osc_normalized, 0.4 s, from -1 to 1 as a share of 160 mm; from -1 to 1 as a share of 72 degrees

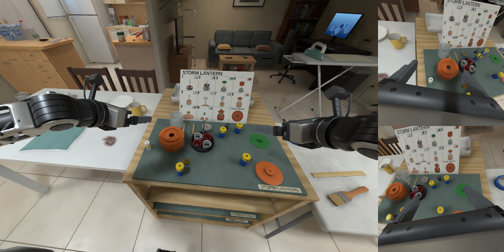R 450 -240 1055, 76 25 -60, 31 -95 0, 110. L 450 241 1056, 76 -25 -60, -31 -95 0, 110. Base. Head 7 44. Camera 124 9 1336, 72 8 -69, 11 -99 0

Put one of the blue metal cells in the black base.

[-0.001, -0.003, 0.003, 0.000, 0.000, 0.000, -1.00, -0.001, -0.005, 0.001, 0.000, 0.000, 0.000, -1.00, 0.109, 0.000, 0.015, 0.000, 0.000]
